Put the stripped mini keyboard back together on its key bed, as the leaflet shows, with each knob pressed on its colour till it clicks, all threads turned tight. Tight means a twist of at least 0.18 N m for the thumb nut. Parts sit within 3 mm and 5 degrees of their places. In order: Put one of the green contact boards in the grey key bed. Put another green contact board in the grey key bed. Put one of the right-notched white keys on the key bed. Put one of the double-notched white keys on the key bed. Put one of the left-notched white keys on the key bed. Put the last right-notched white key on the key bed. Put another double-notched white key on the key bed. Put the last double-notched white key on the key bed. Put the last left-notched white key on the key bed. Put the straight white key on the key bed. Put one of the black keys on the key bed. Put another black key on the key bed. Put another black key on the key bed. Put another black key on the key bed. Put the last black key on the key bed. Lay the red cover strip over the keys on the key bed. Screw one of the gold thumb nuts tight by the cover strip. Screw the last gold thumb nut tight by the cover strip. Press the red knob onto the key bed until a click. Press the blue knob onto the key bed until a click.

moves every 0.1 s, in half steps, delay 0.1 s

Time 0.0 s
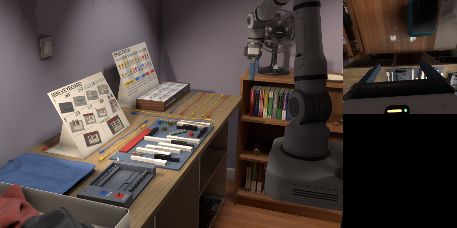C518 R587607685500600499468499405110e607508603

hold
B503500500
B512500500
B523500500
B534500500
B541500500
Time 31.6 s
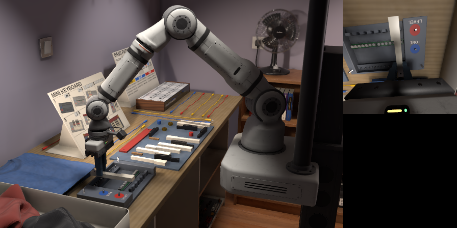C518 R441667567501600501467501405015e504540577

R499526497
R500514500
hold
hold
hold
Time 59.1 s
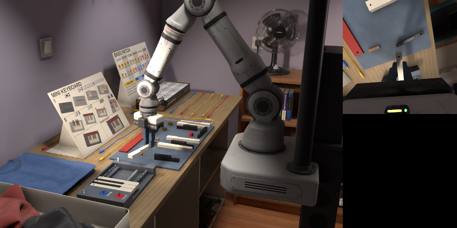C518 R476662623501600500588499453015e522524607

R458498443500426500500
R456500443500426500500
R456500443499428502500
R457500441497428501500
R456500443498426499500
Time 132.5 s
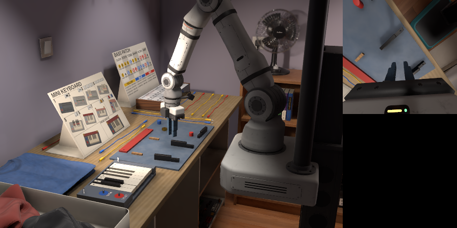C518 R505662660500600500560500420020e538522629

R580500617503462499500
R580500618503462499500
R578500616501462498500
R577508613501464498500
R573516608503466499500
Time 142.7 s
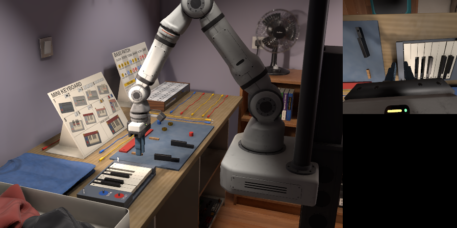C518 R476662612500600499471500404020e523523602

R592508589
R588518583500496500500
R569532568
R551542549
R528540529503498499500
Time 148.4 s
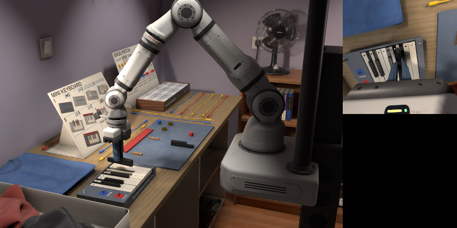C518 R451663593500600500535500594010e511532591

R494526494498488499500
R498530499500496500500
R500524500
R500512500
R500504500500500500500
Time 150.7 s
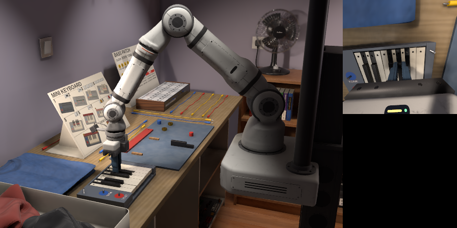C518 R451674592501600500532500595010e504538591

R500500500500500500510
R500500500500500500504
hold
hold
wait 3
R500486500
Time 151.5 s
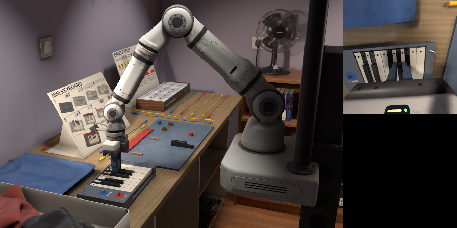C518 R451674592501600500532500595014e504538591

R500474500500500500506
R502458501500502500500
R506452506500508500500
R514456520500522500500
R529468533500538500500
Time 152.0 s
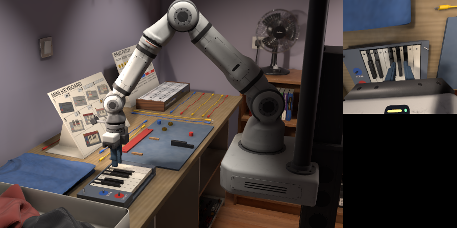C518 R452664594500600500538500592020e510532592

R542484550500560500500
R552494564500576500500
R559500573498586499500
R561500576498588499500
R562500577501588498500
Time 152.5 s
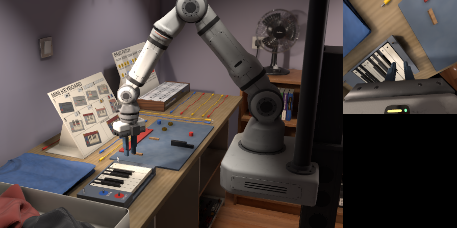C518 R465662610500600499587501550020e518527601

R563500575501588498500
R561500574501590498500
R561500576501590498500
R562500577501588498500
R562500577500588500500
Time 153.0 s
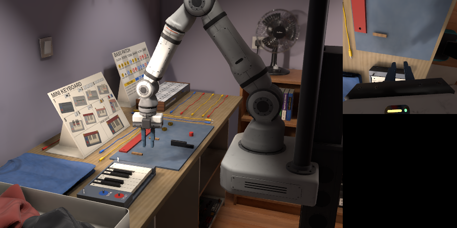C518 R481662629500600499596499473020e525523612

R562500577500590500500
R561500576501590498500
R561500576503588499500
R561498576503588499500
R563498575501590498500
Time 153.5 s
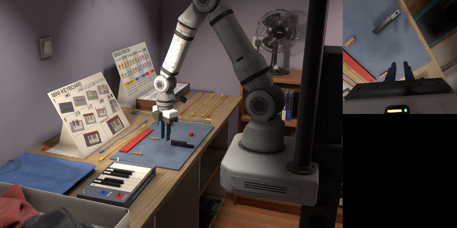C518 R498662650500600499541500409020e534522622

R561502574501590498500
R559510573501586498500
R556518570500580500500
R546530556500566500500
R534540541503548499500
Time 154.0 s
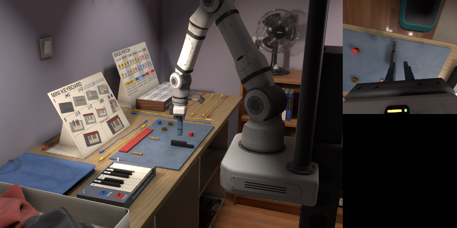C518 R512667666500600499474499403020e540524634

R517540523503528499500
R507530511
R503516503500504500500
hold
hold
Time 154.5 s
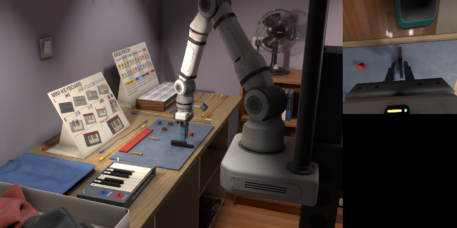C518 R514672669500600500466500406020e538528639

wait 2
R499504497500502500500
R499510497500504500500
R499518497500504500500
R500522500
R500522500
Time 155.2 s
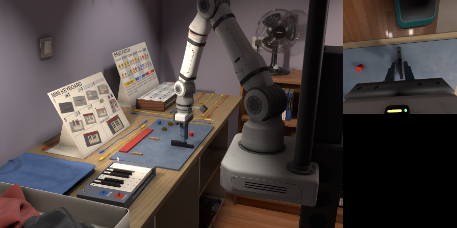C518 R514675668500600500464500407020e536530641

R499516502
R500508500
hold
hold
R500500500500500500480
R500500500
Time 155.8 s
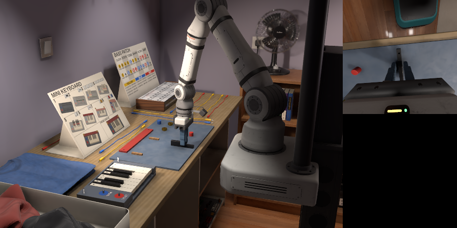C518 R514678668500600500464500407020e535532642

hold
hold
hold
hold
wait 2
R500486500
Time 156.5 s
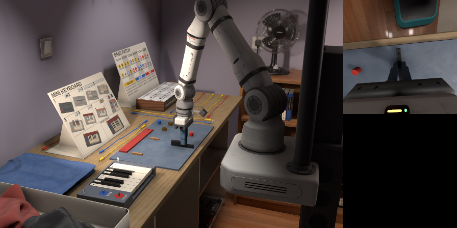C518 R514678668500600500464500407010e535532642

R500470500
R501452498500498500500
R498442495500496500500
R489442488500486500500
R482452479500472500500
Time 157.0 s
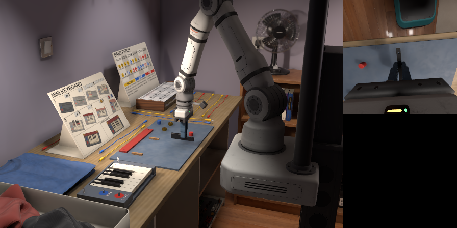C518 R513666667500600500467500405010e540524635

R472470465500454500500
R463486455500442500500
R456496449501436498500
R455500446501434498500
R455502446498432499500
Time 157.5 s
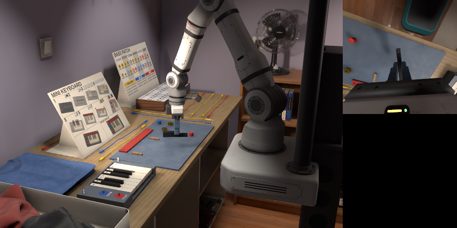C518 R503662656501600501516501401010e537522626

R455500446497432501500
R455500446500432500500
R453498446500432500500
R453500446500430500500
R455500446499432502500
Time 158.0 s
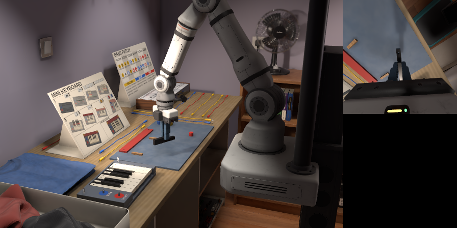C518 R492662643501600500570500429010e531522619

R455500446499432502500
R455498446500432500500
R454500448498432499500
R455500446498432499500
R455500446500432500500
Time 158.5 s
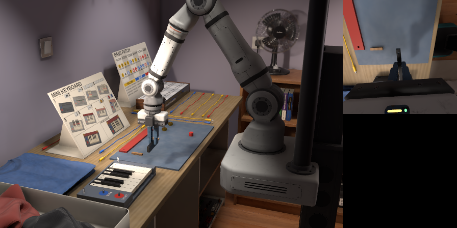C518 R480662629501600500598499481010e525524611

R455498446500430500500
R455498446500430500500
R455500446498432499500
R453500446497432501500
R455500446499432502500
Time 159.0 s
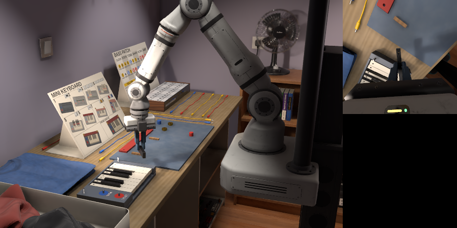C518 R467662614501600500588499547010e519526604

R455498446499432502500
R455500446500432500500
R455500446500434500500
R458500450500436500500
R466500459498446499500
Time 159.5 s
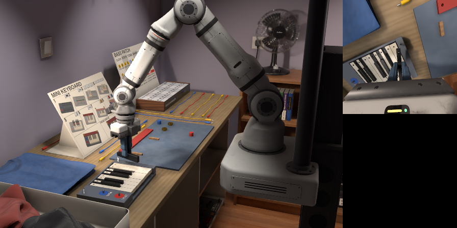C518 R457662602501600501552499585010e513530596

R475506468498458499500
R483516481499476502500
R493528491499488502500
R497530497
R500524500
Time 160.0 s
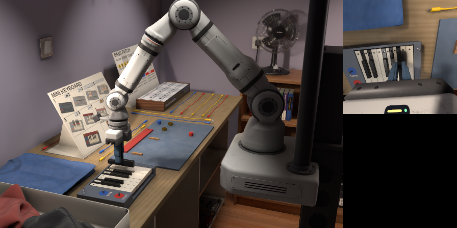C518 R453667598500600500533500595010e509534594

R500512500
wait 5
R500500500
hold
hold
R500504500
R500506500
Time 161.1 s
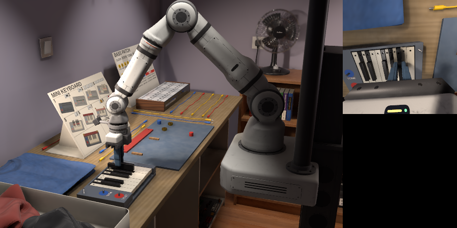C518 R453669598500600500533500594010e508535594

R500508500
R500508500
R500510500
R500510500
R500510500
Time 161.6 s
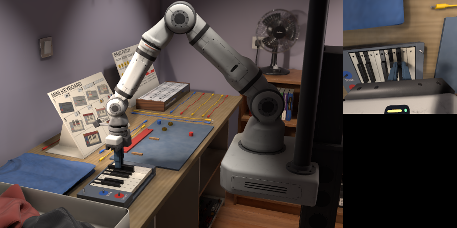C518 R453671598500600500533500594010e506536594

R500512500
R500514500501500498500
R500508500
R500502500
hold
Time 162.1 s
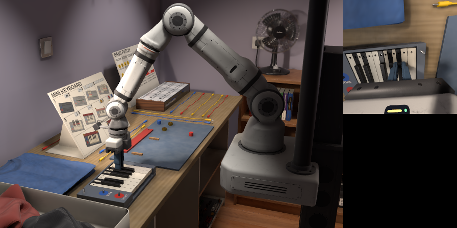C518 R453673598501600500533500594010e505538594

hold
hold
R500500500500500500510
R500500500500500500504
hold
hold
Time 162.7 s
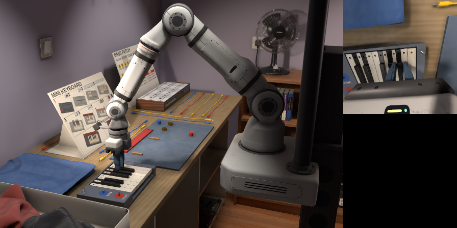C518 R453674598501600500533500594020e505538594

hold
hold
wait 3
R500488500
R500474500500500500533
R501458504
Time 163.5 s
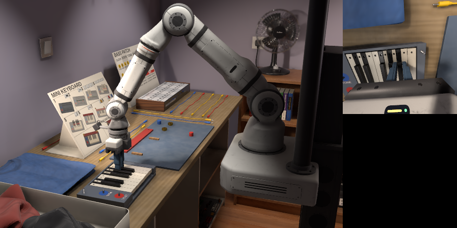C518 R453671598501600500533500594014e506536594

R502450511500504500500
R505456534500514500500
R509468558500526500500
R514484589500538500500
R517494611500548500500
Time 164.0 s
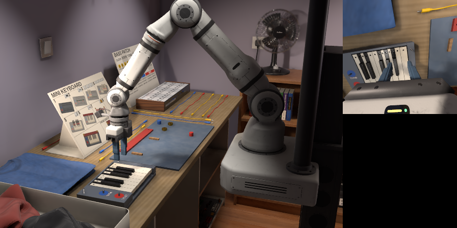C518 R454662609500600500548500588047e512531600

R518500625500554500500
R519500629500556500500
R518500631500556500500
R518500631503556499500
R518500631503556499500
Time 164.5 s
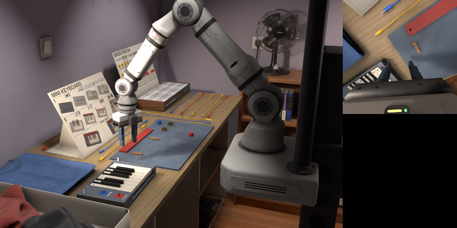C518 R459662638500600499581500559047e515533617

R519500629502556501500
R519500629502556501500
R519498629502556501500
R519500629500556500500
R519500629500556500500
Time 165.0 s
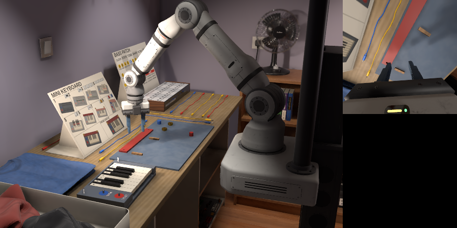C518 R464662671500600500599500513047e518539635

R518506627502554501500
R516512618502550501500
R514524596502542501500
R510534569500530500500
R506534538502516501500
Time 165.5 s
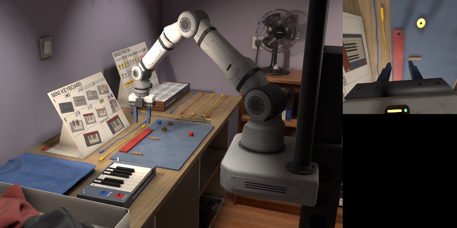C518 R468666700500600500595500470047e520550649

R503528516502508501500
R501514504
hold
R500500500
hold
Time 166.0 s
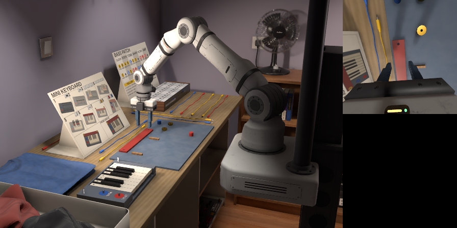C518 R469671703500600500594500465047e519553651

hold
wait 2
R494504481
R486508461
R477512439
R474514430
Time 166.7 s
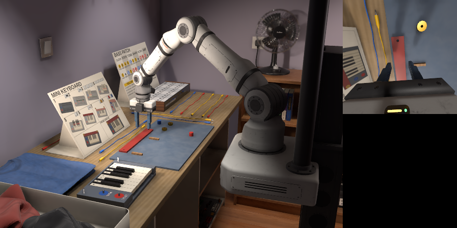C518 R466672697500600500594500465047e517552648

R475512432
R480512449
R491518471
R497526490
R500528500
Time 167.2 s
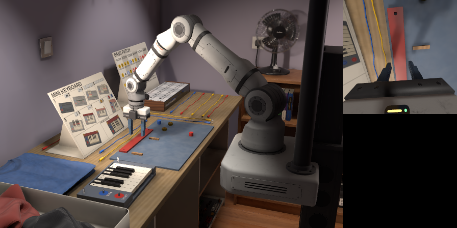C518 R462676686500600500594500465047e513552644

R499526502
R500520500
R500512500
R500504500
hold
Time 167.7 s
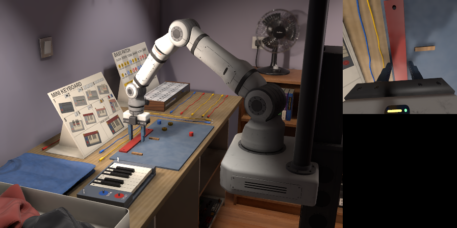C518 R462681686500600500594500465047e512555645

R500500500500500500460
R500500500500500500460
R500500500500500500460
R500500500500500500460
hold
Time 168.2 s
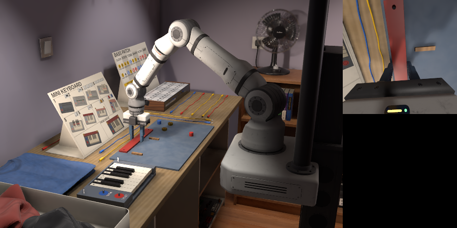C518 R462681686500600500594500465037e512555645

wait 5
R502486501
R501470498
R499448496
R499436489
R496430469
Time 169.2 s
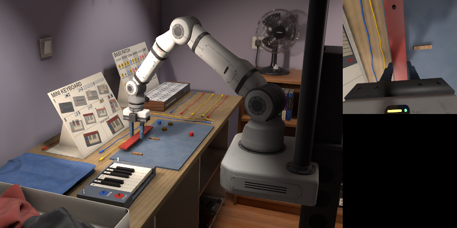C518 R462672685500600500594501465037e514549642

R491436442
R483454407499498497500
R480474385
R479490372
R476496367500498500500
